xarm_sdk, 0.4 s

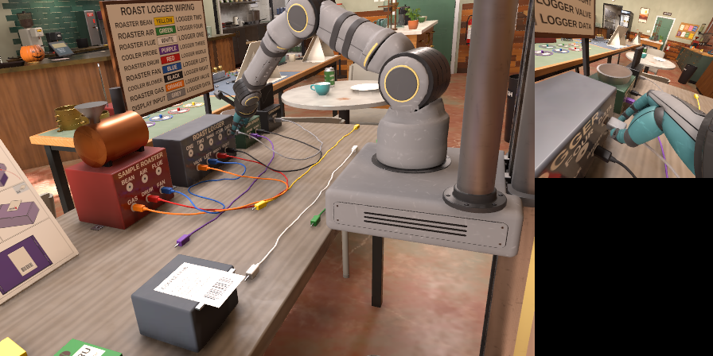R 631 -273 98, 55 0 -83, 2 -100 2, 6, tips 13 26 104, 13 51 105, 6 38 54. Base. Camera -60 822 448, 44 -82 -37, -89 -45 -8
arm.set_servo_cartesian([630.7, -273.4, 97.6, 178.6, -33.6, 2.2])
arm.set_gripper_position(67)
arm.move_thumb(13.0, 25.6, 104.2)
arm.move_index(13.0, 51.2, 105.2)
arm.move_middle(5.9, 37.8, 53.6)
base.move(0.0, 0.0, 0.0)

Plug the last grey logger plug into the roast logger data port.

arm.set_servo_cartesian([636.3, -270.0, 98.7, 177.9, -34.0, -1.2])
arm.set_gripper_position(0)
arm.move_thumb(17.1, 51.6, 93.2)
arm.move_index(18.0, 26.1, 93.2)
arm.move_middle(5.8, 37.8, 53.1)
base.move(0.0, 0.2, 0.0)
